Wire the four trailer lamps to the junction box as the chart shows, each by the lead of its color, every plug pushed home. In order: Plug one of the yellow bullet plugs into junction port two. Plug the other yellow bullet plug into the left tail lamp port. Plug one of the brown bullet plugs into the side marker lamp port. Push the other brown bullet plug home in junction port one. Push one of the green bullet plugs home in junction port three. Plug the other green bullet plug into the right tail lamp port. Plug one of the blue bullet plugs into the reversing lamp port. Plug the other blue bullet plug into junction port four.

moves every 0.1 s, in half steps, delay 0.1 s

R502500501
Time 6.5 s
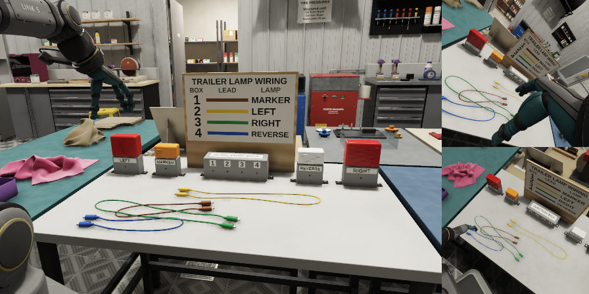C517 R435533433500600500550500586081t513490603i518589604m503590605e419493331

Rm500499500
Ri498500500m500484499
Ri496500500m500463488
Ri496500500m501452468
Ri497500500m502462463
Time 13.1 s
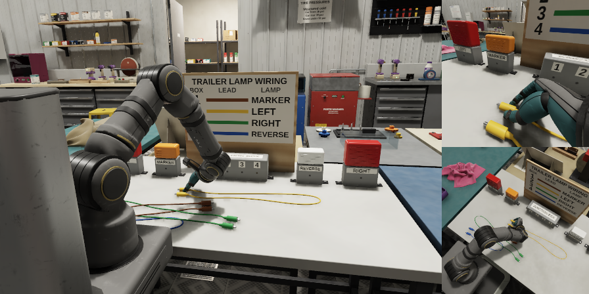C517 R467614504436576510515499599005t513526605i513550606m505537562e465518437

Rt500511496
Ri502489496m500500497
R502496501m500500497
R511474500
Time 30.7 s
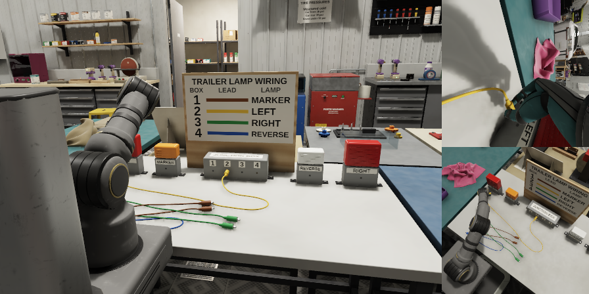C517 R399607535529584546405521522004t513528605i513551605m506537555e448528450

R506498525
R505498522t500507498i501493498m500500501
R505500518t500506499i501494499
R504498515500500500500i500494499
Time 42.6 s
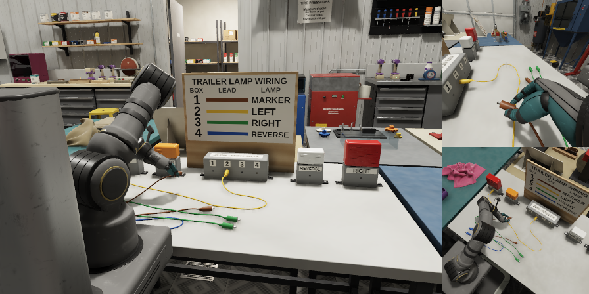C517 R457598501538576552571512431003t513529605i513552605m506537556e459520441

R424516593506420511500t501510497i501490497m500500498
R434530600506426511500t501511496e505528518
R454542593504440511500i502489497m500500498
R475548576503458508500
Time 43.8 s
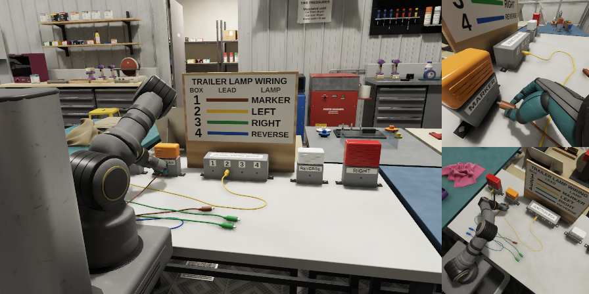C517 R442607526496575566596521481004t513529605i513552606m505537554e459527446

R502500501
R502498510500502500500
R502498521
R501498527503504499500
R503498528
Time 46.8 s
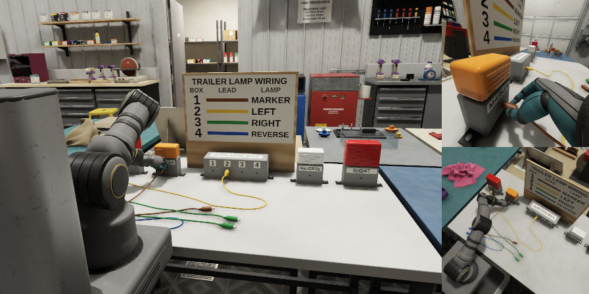C517 R442607533521576562597489479002t512531604i513552605m505538553e445536454

R502504510495498472500
R502504510496498474500
R500504509497500477500
R500500509499500488500t506524489
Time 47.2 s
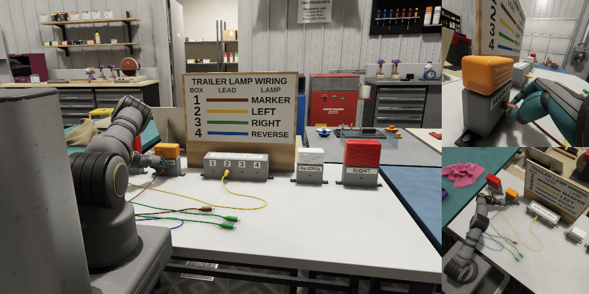C517 R442607534533573560594474480002t513530604i513551605m505538553e440540455

R502498510502500505500
R504498511503500517500
hold
hold
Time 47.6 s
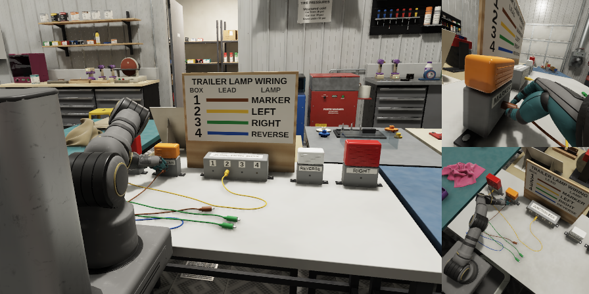C517 R442607534534573560594472480002t513530604i513551605m505538553e439541456

hold
hold
R502500505t504513496i502487496
R502500501t501500500i500499500
R503500499t500499500i500501500
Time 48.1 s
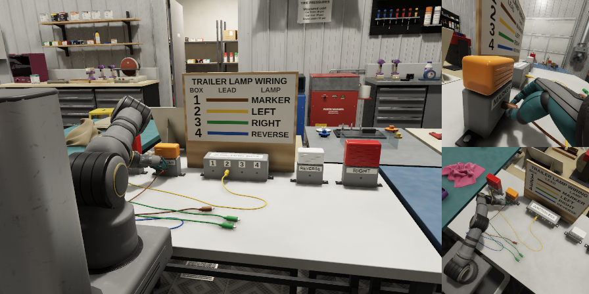C517 R442607534532573560595475480002t512530604i513552605m505538553e440540455

Rt500499500i500501500
Rt500498500i500502500
Rt500498500i500502500
Rt501490500i500508500m500498503
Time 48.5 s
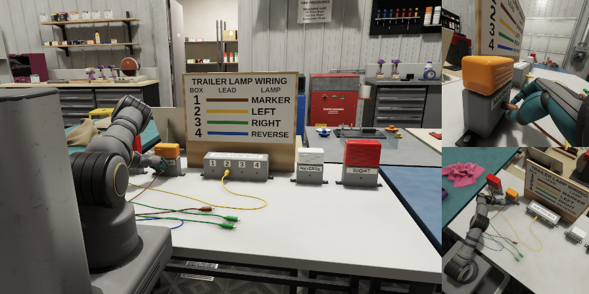C517 R442607534532573560595476480006t512527604i513554605m505538553e441539455

Rt501491500i500506500m500499503
Rt501493500i500503500m500498506
Rm500499506
R500490489m500500505
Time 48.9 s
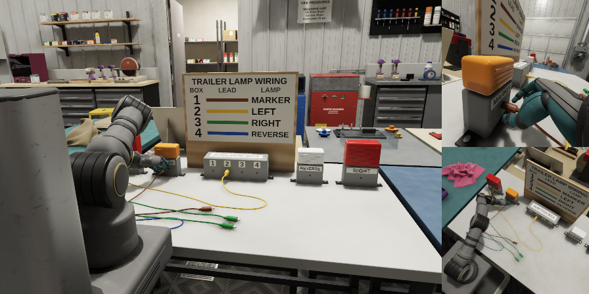C517 R442607534532573560595476480016t513519604i513559605m505536558e441539455

R497474472m500501504
R500456441500506504500m500500502
R506442408502518510500m500500502e536428468
R521448384502534516500
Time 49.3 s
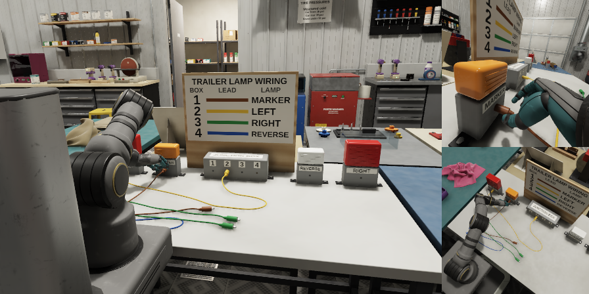C517 R442603529531573560595477479017t513519604i513559605m505536562e442535454

R536464374504548521500
R547482374504560521500
R552494379504568519500
R550498387505572518500
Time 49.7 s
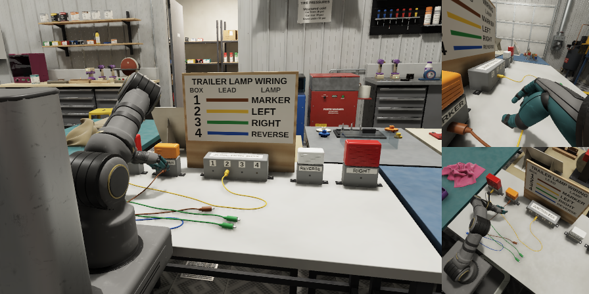C517 R447598510537576554589488456017t513519604i513559605m505536563e449525448

R550498393504576515500
R548498397506578511500
R547500399505578509500
R547504399505578504500e541494481
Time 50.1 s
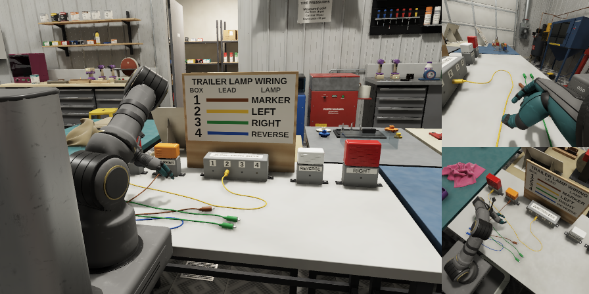C517 R455598490551578537561497421017t513519604i513559605m505536563e456520443

R550506398505578502500
R552512398504574500500
R556520404503568499500
R557526420501554498500
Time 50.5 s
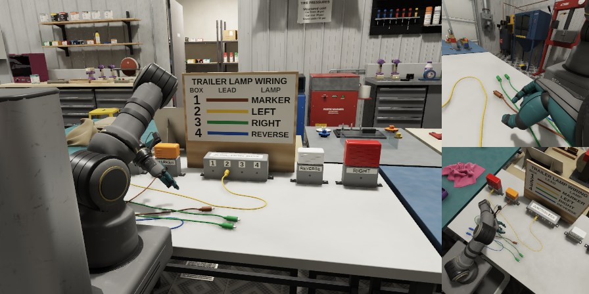C517 R462599476561577519530500405017t513519604i513559605m505536563e461519440

R555530446501538498500
R542526469501522498500
R528520486
hold
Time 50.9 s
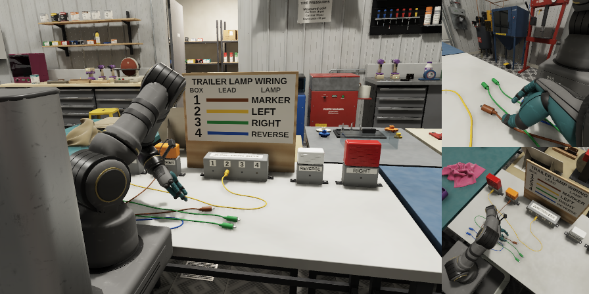C517 R470603467564576507510500400017t513519604i513559605m505536563e466519438

hold
hold
hold
R519510502499502502500
R536520503
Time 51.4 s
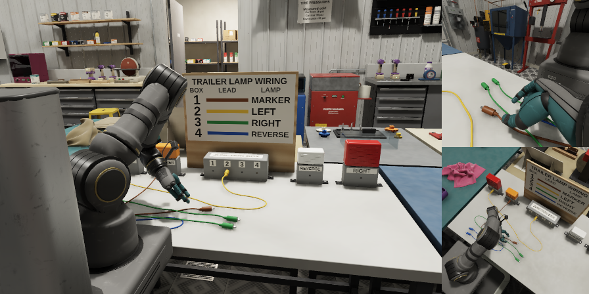C517 R472604466564576506509500400017t513519604i513559605m505536563e467520438

R555532505
R559536505500502500500t500501500
R555536505t500505499i500496499m500500499
R544534504500502500500t500502500i500498500m500501500
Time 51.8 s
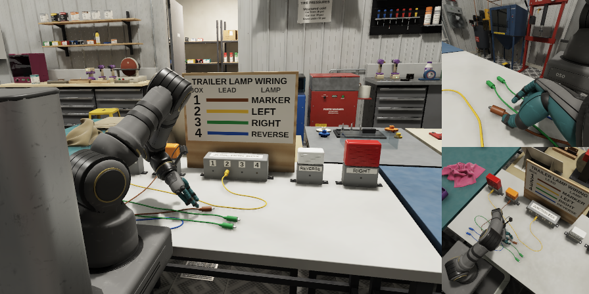C517 R479609467564577505507500400016t513519604i513559605m505536563e469522438

R531528503t500504500i500496500
R520524500t500503501e514520504
R511516500t500504500i500496500
R506508501t500504500i500496500
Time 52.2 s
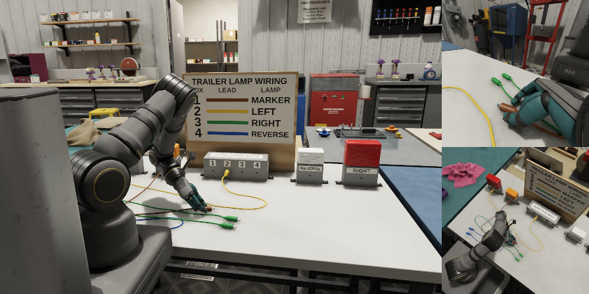C517 R484614467564577504507500400011t513523605i513555605m505537562e471526439

Rt499505500i500496500
Ri500496500
Rt499505500i500496500
Rt499502499i500499500
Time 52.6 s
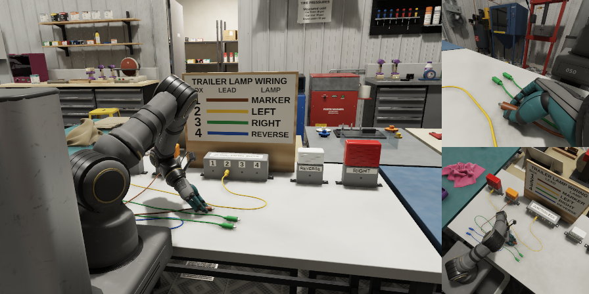C517 R485614467564577504507500400006t514526605i513552605m505537563e472526439

Rt499506498i501495498m500500499
Rt499510497i501492497m500500497
R499488502t500511496i502490496
R496462505m500500497
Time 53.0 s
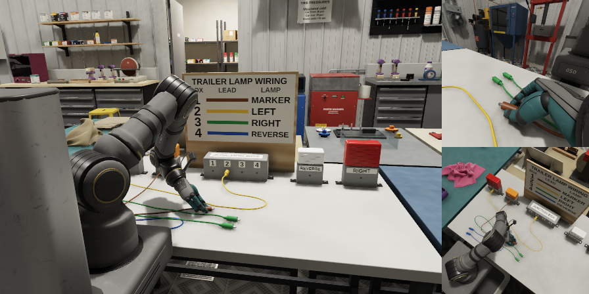C517 R485614467564577504507500400004t514528605i513551605m506537561e472527439

R493434521502488501500t500509497i501492497m500500497
R491416544504468502500t500505499i500495499
R496420568508448501500t500504499i500496499m500500497
R500438583510432502500
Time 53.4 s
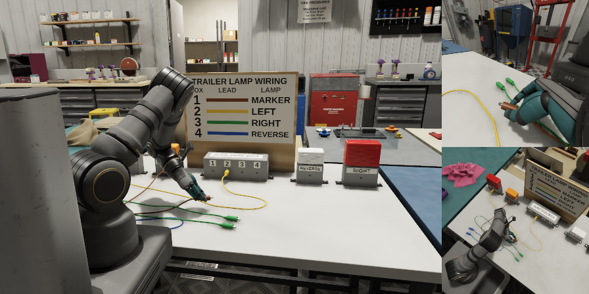C517 R484604471563577511515501401004t513528604i513551605m506537558e470522436

R506460590512424503500t501506499i501495499m500500498
R509478592513420506500e499472473
R511490593512418508500t501507498i501494498e507478470
R512498591511418509500i501493498m500500499e514484469
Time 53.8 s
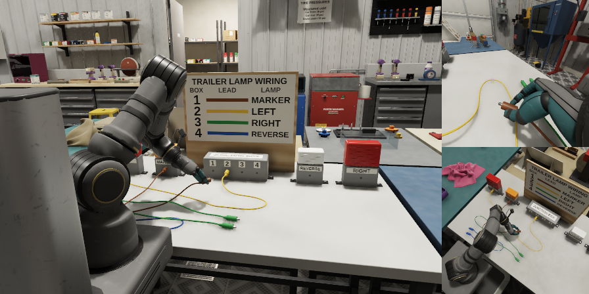C517 R484598486551577539553508415004t514528605i513551605m506537556e467515432

R511504593509418509500t500508497i501492497m500500498
R512512595509418510500t500509497i501491497
R514522596506420511500t501510497i502490497m500500498
R517534595506426511500
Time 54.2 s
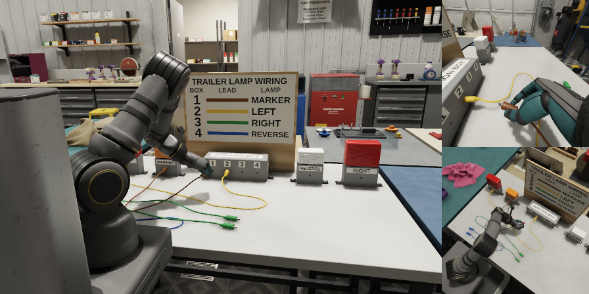C517 R485599502525576560583515446004t513528604i513551605m506537554e470513428

R517542584505438509500
R515544570504458506500
R511536549502474505500
R507526529
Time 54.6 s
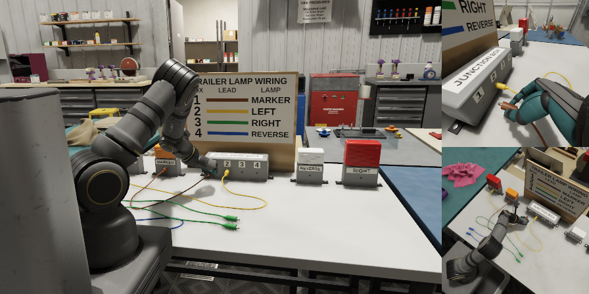C517 R487605515501576565595519475004t514528604i514551605m506537553e474517429

hold
Rt501507498i500494498
Rt501504499i500496499m500500501
Rm500500502
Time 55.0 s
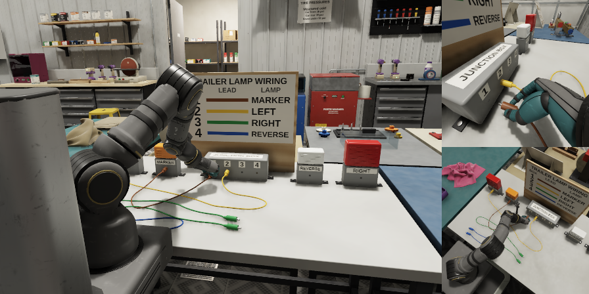C517 R488607518498576565596521479004t514528604i514551605m506537553e476520430

Ri500496499
Rm500500502
hold
hold
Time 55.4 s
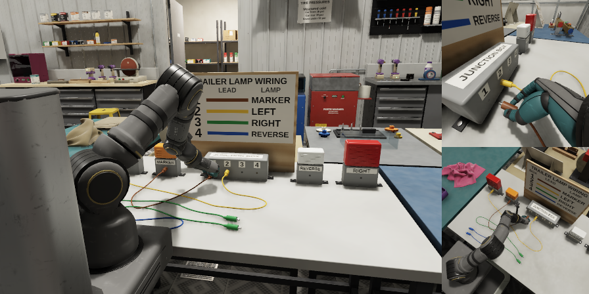C517 R488607518498576565596521479004t514528604i513551605m506537555e476520430

R501500503
R501498512497498501500
R501498522495496502500
R503496528
R503498528
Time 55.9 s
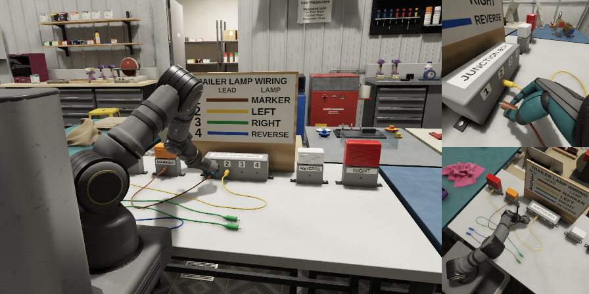C517 R488607519497576565596521479004t514528604i513551605m506537556e476521431

R505498524
R504498519
R503498512
R503498508
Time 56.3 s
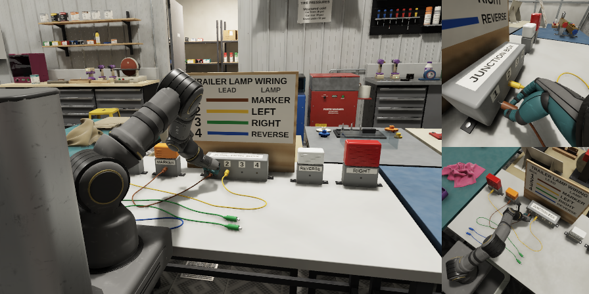C517 R488607523496577564596521480004t514528604i513551605m506537556e476523433

hold
Rt500505499i501494498
Rt501506499i501493498
Rt501508498i501492498m500500499
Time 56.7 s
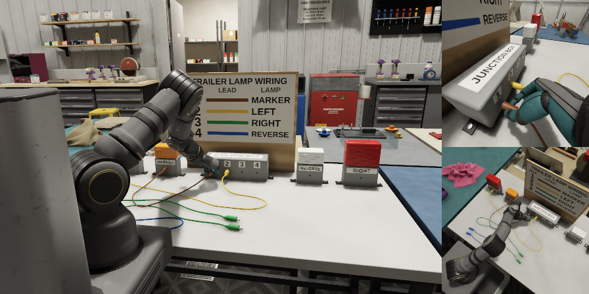C517 R488607524496577563596521480004t513528604i513551605m506537556e476523433

Rt501509497i501492497m500500498
Rt502510497i502490497
Rt503517494i503484493
R501498507t504525489i505476488
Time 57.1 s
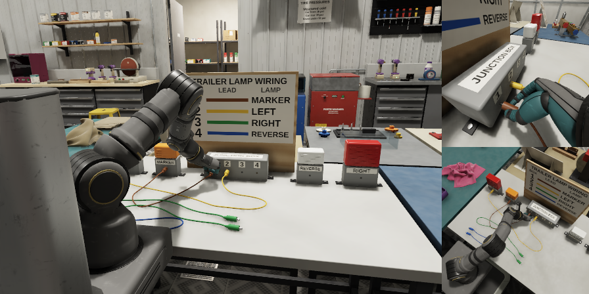C517 R488607524496577564596521480004t513528604i513551605m506537554e476523433

R500498511
R501498513t504525489
R500498515498500495500m500501499
R498498514498500486500
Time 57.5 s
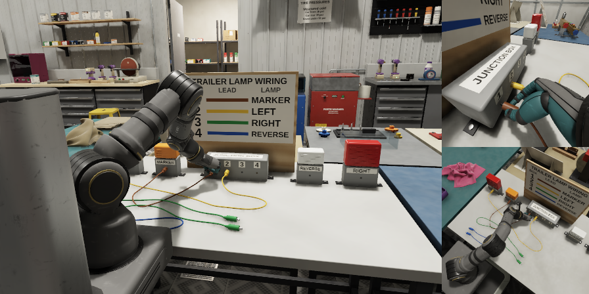C517 R488607524496577563596521480002t513529604i513550605m506537554e476524434

R497498512495500476500
R497500512495500472500e481514527
R497502512494498469500
R496504514494498469500
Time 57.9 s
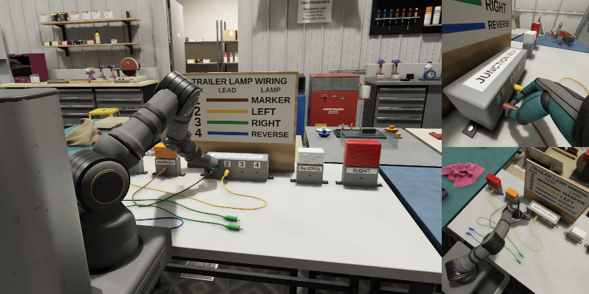C517 R488607525504579561597511479003t513529604i513550605m506538553e473525436

R494504513495498467500
R492502514495500467500
R492500514495500467500
R493498515495500467500
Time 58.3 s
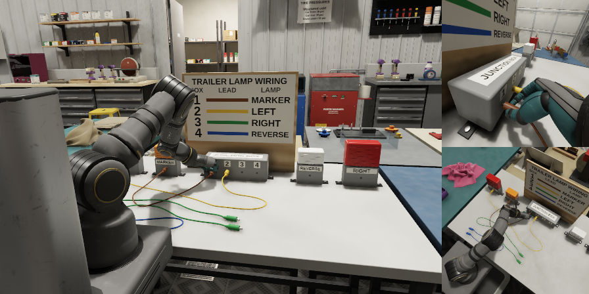C517 R488607525517579559598494480003t512529604i513550605m506538553e470527441

R497500512496500470500
R500502511495498472500
R500504511496498474500
R500504511497498477500
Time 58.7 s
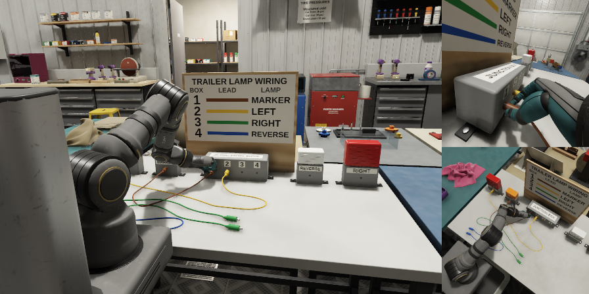C517 R488607526531577556595477480002t513530604i513550605m506538553e466530445

R497502512499500488500
R499500513502500505500
R501498513503500517500
Rt507523489
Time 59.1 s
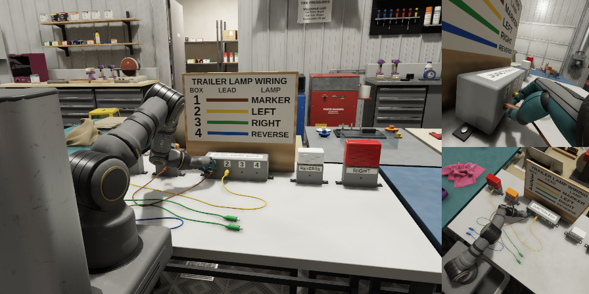C517 R488607526537575555593469480002t512530604i513551605m506538553e464531447

hold
R500500511
hold
hold
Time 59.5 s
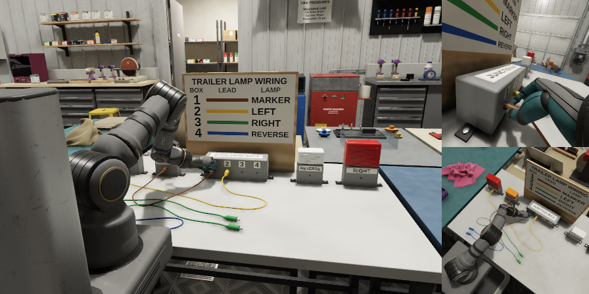C517 R488607526532577556595476479002t512530604i513551605m506538553e465530445

R499500506t506518493i504481492
R501500503t502506498i501493498
R502500501t500499500i500501500
Rt500499500
Rt500498500i500502500
R500500500t500498500i500502500
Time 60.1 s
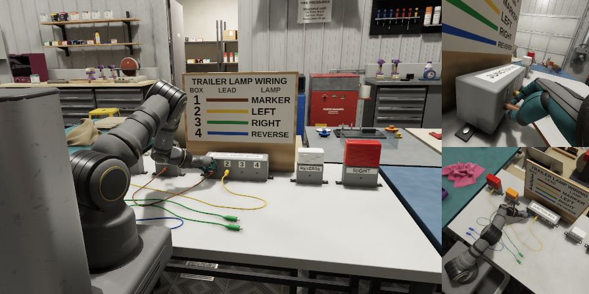C517 R488607527532577556595476480005t511528604i513553605m506538553e465530445

Rt501493500i500505500m500500501
Rt501492500i500507500m500499504
Ri500505500m500500505
R501498498i500502500m499500505
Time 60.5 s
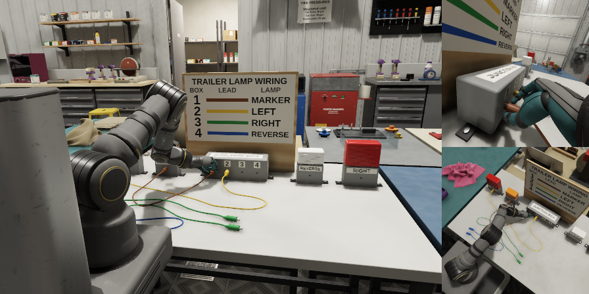C517 R488607527531577556595476480014t512522604i513559605m506538555e465530445

R497484481m499500505
R496466459500502500500
R509450430501518503500m500499503
R527446405502538505500m500499502
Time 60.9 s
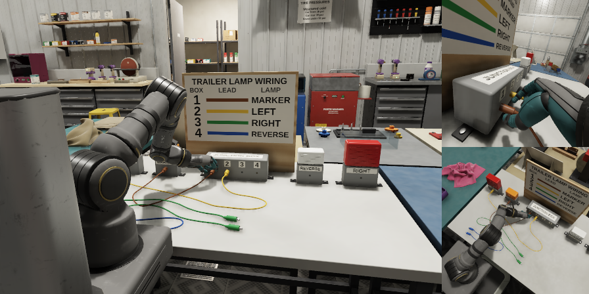C517 R488604523532577556595476480017t512519604i513560605m505537560e465527444

R540458391503558508500m500500501e513460462
R548474383505570509500m500500501
R544488386505576509500
R540496391508580508500
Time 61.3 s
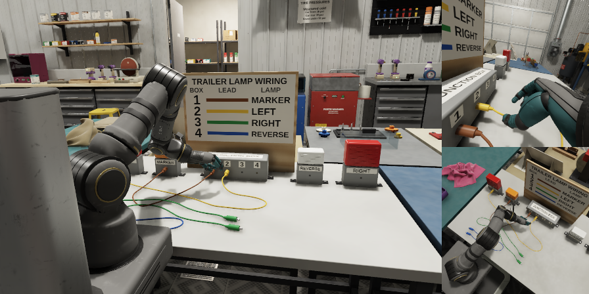C517 R494598506544577547586480453017t512519604i513560605m505537562e467519437

R528500394508582508500
R519502399508582506500
R506502402508584506500
R497502409509584504500
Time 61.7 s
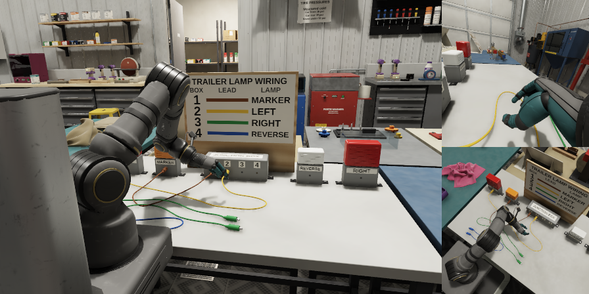C517 R498598489557577529559486420017t512519604i513560605m505537562e469519435

R486502413509584504500
R478502418510584502500e519512497
R468504420511584500500e519512496
R462506424512584499500
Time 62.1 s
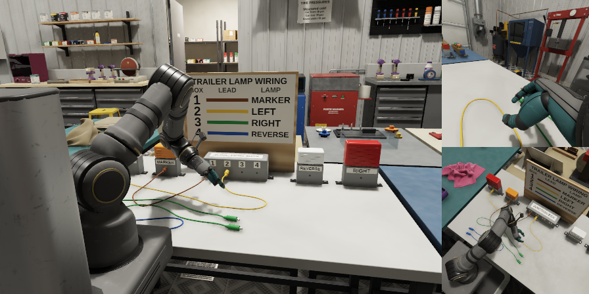C517 R496598474563577506518493402017t512519604i513560605m505537562e471520435

R460514427510580498500
R463522431510576498500
R481528444507560499500
R499532458504542500500
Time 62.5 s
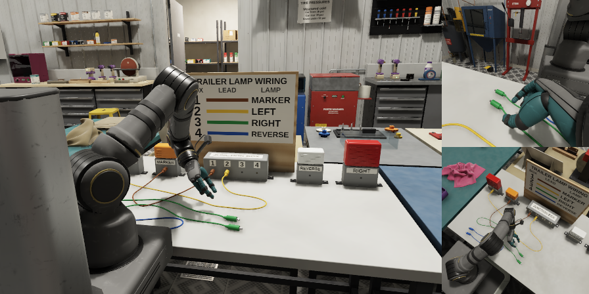C517 R490600462562576484476499403017t512519604i513560605m505537562e473521434

R510526474
R509518484500510500500
R505508494500504500500
hold
